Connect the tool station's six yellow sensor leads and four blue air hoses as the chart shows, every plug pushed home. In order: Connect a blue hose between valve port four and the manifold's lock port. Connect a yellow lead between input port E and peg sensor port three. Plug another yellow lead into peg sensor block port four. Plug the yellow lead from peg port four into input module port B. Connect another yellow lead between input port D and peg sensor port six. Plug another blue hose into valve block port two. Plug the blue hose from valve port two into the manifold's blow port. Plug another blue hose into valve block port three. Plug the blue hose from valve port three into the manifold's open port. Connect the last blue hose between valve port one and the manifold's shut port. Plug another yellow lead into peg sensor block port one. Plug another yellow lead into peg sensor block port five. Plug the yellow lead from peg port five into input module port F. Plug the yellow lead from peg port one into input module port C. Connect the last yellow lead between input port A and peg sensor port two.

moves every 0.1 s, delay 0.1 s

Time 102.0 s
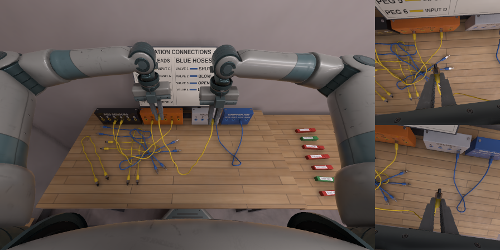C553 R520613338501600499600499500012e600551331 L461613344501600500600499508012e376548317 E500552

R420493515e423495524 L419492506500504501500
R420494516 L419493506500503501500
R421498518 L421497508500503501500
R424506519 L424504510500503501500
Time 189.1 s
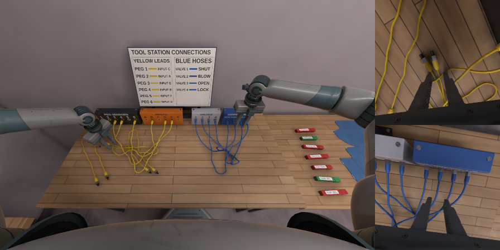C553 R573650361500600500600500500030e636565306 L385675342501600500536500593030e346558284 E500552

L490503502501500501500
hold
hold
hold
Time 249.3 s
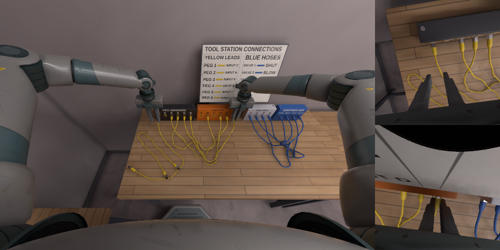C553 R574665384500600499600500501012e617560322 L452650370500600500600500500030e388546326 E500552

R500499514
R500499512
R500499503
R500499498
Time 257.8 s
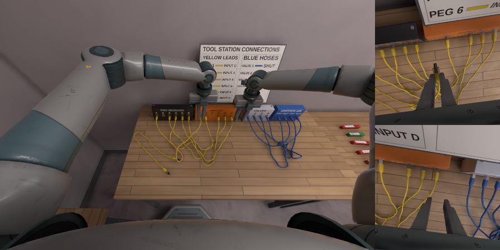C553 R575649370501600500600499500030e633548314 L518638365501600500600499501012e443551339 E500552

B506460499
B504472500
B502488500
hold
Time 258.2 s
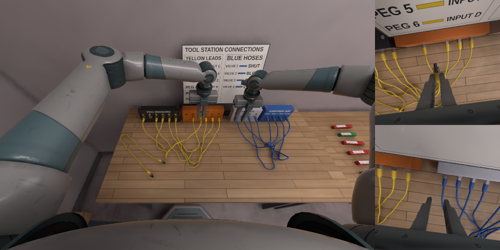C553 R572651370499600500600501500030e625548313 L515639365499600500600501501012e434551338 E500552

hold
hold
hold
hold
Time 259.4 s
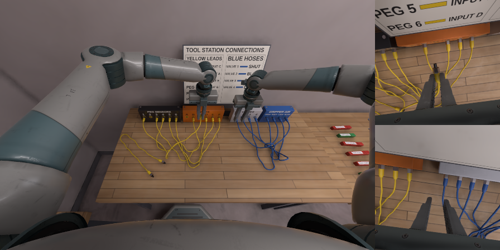C553 R574650370500600500600500500030e628548313 L517638365500600500600500501012e438551338 E500552

hold
L498514504
L500531510
L501549516
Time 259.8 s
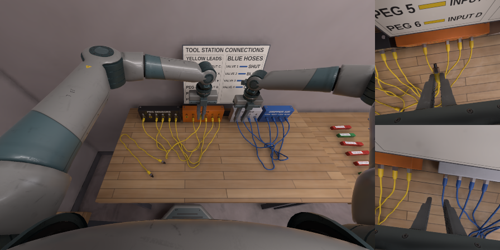C553 R574650370500600500600500500030e628548313 L517641366500600500600500501012e439554338 E500552

L502557519501500500500
L501554518e519536496
L499546514
L499528509
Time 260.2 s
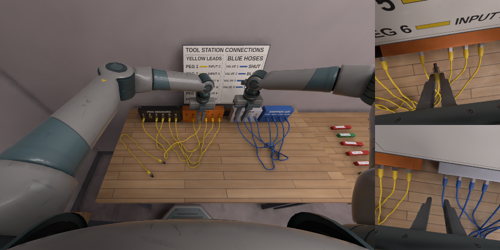C553 R574650370500600500600500500030e628548313 L517659372500600500600500501012e444566337 E500552

hold
hold
L499500499
hold
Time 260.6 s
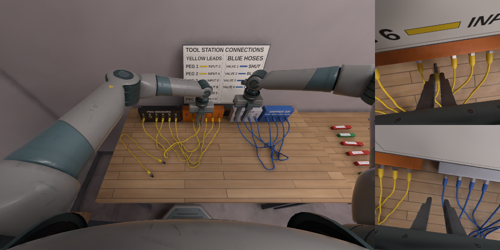C553 R574649370500600500600500500030e628548313 L517664374500600501600500501012e445568337 E500552

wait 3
L498498499
hold
hold
L499498499
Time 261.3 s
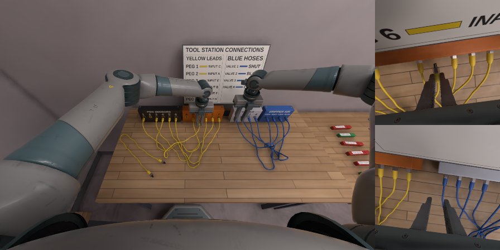C553 R574650370500600500600500500030e628548313 L517664374500600501600500501012e445568337 E500552

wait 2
L501499502
L503499506
L503499510
L502499513
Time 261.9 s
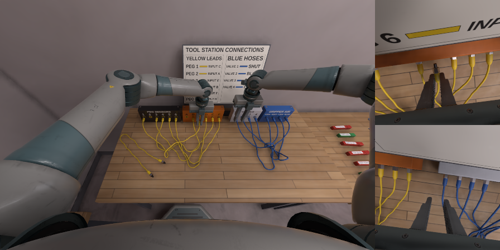C553 R574650370500600500600500500030e628548313 L518664375500600501600500501012e447569337 E500552

L500499514
L499499515
L499499515
L498499516
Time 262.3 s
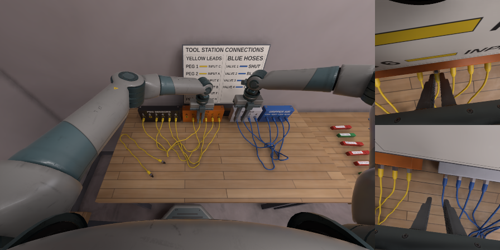C553 R574650370500600500600500500030e628548313 L518664380500600500600500500012e450570336 E500552

L498499514
L498499511
L498499503502500500500
L498499498
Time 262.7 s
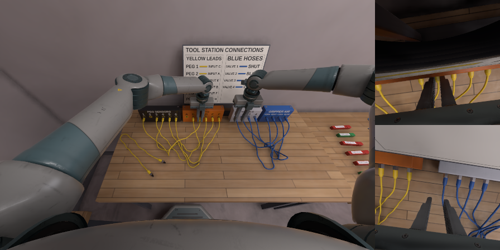C553 R574649371500600500600500500030e628548314 L518664383500600499600500500012e452571337 E500552

L498499496
hold
hold
hold
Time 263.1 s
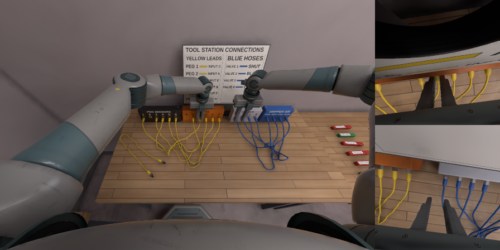C553 R574650370500600500600500500030e628548313 L518664381500600501600500500012e450570336 E500552

hold
hold
L499499497500500500518
hold
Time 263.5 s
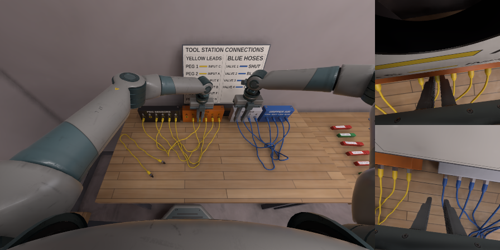C553 R574650370500600500600500500030e628548313 L518664381500600501600500500013e449570336 E500552

hold
hold
L499493493e500494501
R498499499500499500500 L498483484500501500500
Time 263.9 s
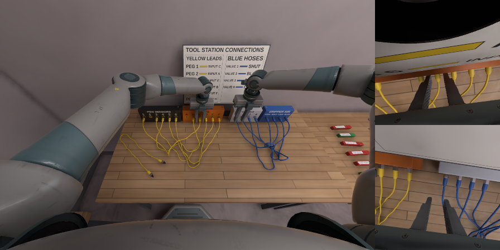C553 R574650370500600500600500500030e628548313 L518664381500600501600500500030e449570336 E500552

R494498494500490500500 L493473471500505500500
R487498488500476500500 L486469457499513500500
R481498481500461500500 L477474453499520500500
R476499477500450500500e494499504 L471484455499526500500e460485501
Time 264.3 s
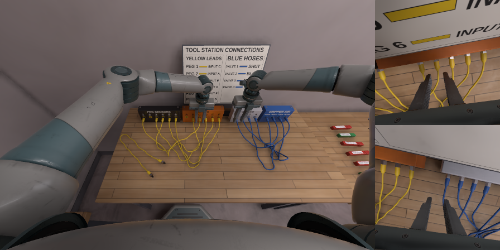C553 R572650368500600500599500516030e628548313 L516656371500600501600500492030e439562338 E500552

R474499475500444500500e493498506 L468494461499530500500e464488500
R473499474500441500500e492497506 L467499465499532500500e465493498
R473499474500440500500e491497507 L467501466499532500500
R472499473500440500500 L467501465499532501500
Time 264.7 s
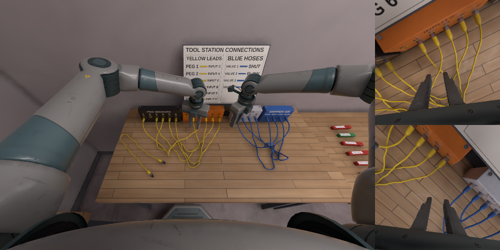C553 R564649360500600500569500572030e626547315 L506654359500600501591500459030e426558337 E500552

R472499473500440500500 L467501465499531501500
R472499473500441500500 L467500466499531500500
R472499473500441500500e487498510 L467501466499531500500
R472499473500440500500e485497511 L467501466500532500500
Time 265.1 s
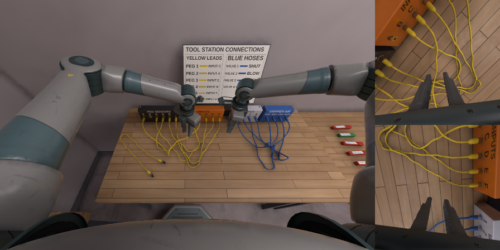C553 R555649352500600500507500600030e623546317 L496654348500600500570500429030e415557335 E500552

R472499473500440500500e483494512 L467501466500532500500
R473499473500440500500 L468501466500532500500
R472499473499441500500 L467501467499531501500
R472499473499441500500 L468501467499531501500e474492492
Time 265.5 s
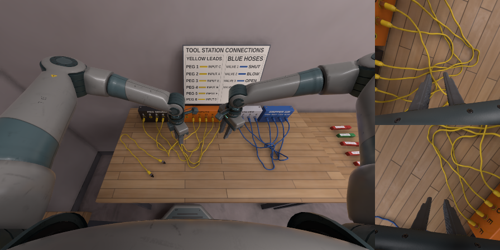C553 R546650343500600500441500581030e618545321 L485655336500600501539501408030e405556333 E500552

R472499473500440500500e479497513 L468501467500531501500
R473499473500440500500e476495514 L468501466500531500500
R473498473500440501500e474492514 L468500466500531500500
R473499473499440500500 L468501466499531500500
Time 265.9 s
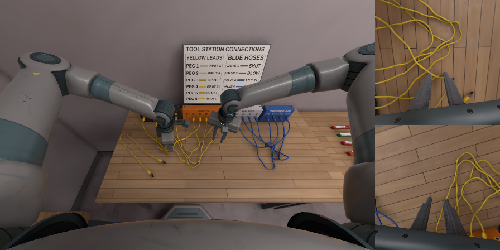C553 R537649334500600501403500524030e610543326 L475655326500600501504501400030e396552329 E500552

R473500473499440500500 L468502466499532500500
R473499474500441500500 L468502466499532501500
R473499473500441501500 L468501467500531501500
R474499473500442501500 L469501467500530500500
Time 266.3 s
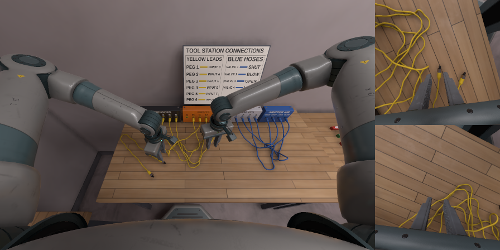C553 R528650326500600500410501456030e600542330 L464657315500600500467500405030e388552325 E500552

R476499475499447500500 L472500470500528500500e474502485
R480499480500456500500e470493509 L477500474500523500500e476508485
R486499486500469500500 L484500482500516501500e482512488
R493499492500482500500 L492500490499509501500
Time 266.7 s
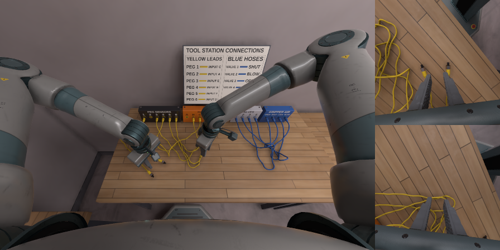C553 R520649318500600500450500413030e591539334 L455657306500600501440501420030e380553320 E500552

hold
hold
L501499498500500500500
hold
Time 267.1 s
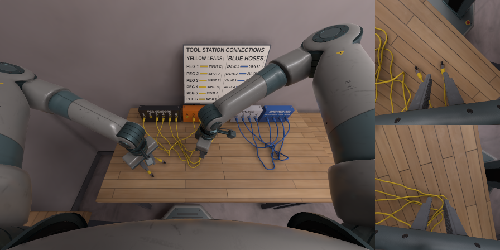C553 R519649317500600500460500408030e589538334 L454657304500600500436500423030e379554320 E500552

hold
L493512497
L488525495e486526488
L484537494e481539482
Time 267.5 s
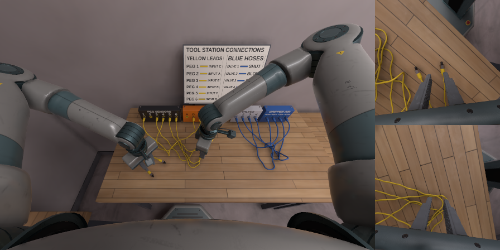C553 R519649317500600500460500409030e589538334 L453658304500600500436500423030e377557318 E500552

R500500499 L486541495e484540483
L490538497
L496532498
L499520498
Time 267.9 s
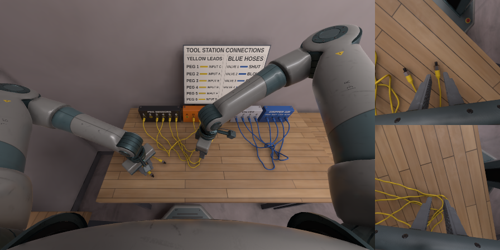C553 R519650317500600500459500409030e589539334 L448672303500600500436500423030e373569314 E500552

hold
hold
hold
hold
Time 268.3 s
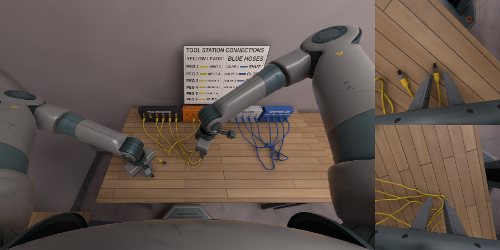C553 R519650317500600500459500409030e589539334 L448676302500600500436500423030e373571313 E500552

hold
hold
L502500500
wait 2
L502499499
